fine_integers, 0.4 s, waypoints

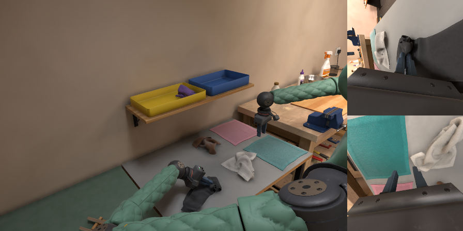R 620 -362 162, 0 0 -100, -9 100 0, 40. L 611 54 31, -33 -74 -59, 25 54 -81, 5. Camera -49 678 856, 75 -50 -43, -57 -82 -6
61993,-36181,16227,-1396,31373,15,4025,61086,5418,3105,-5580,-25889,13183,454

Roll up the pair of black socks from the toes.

61915,-36220,16245,-1402,31372,20,4077,60960,5234,3257,-5593,-25887,13196,1454
